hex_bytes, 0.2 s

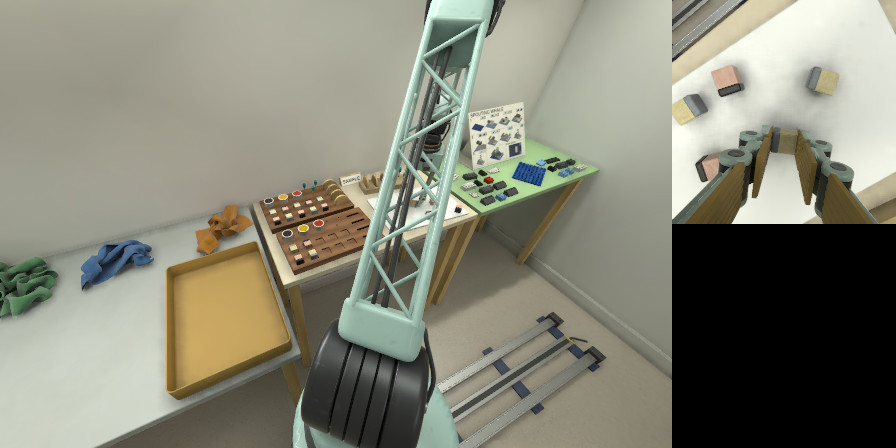R 337 694 927, 0 100 0, -94 0 34, 29. Base. Camera 738, 0 67 74, 100 0 0

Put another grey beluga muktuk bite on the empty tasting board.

800800800800800800D7B800800800
